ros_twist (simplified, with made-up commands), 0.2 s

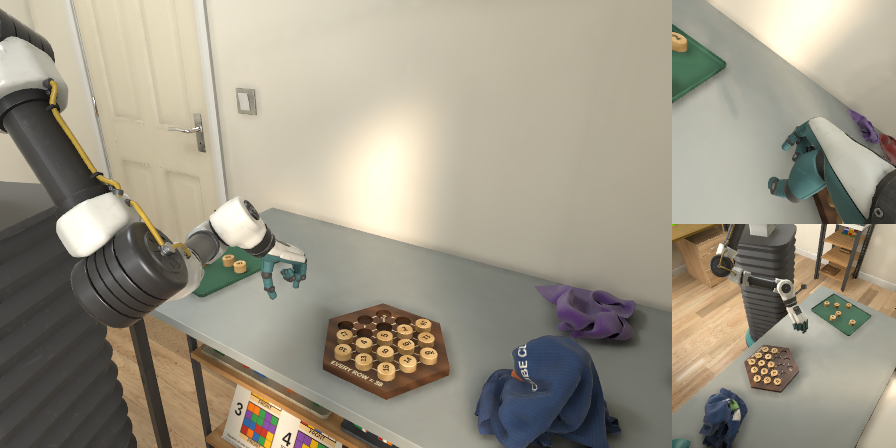R 303 -442 847, 0 0 -100, 80 -60 0, 29, tips 15 17 124, 15 77 126, 6 44 74, -10 40 66, -21 39 59. Base. Camera -492 -715 1359, 90 18 -40, 19 -98 -1

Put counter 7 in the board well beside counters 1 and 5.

twist: {linear: {x: 0.107, y: 0.182, z: 0.001}, angular: {x: -0.01, y: 0.00, z: 0.97}}
gripper: {position: 0.029}
thumb: {thumb_x: 0.000, thumb_y: 0.000, thumb_z: 0.000}
index: {index_x: 0.000, index_y: 0.000, index_z: 0.000}
middle: {middle_x: 0.000, middle_y: 0.000, middle_z: 0.000}
ring: {ring_x: 0.000, ring_y: 0.000, ring_z: 0.000}
little: {little_x: 0.000, little_y: 0.000, little_z: 0.000}
cmd_vel: {linear: {x: 0.000, y: 0.000}, angular: {z: 0.00}}
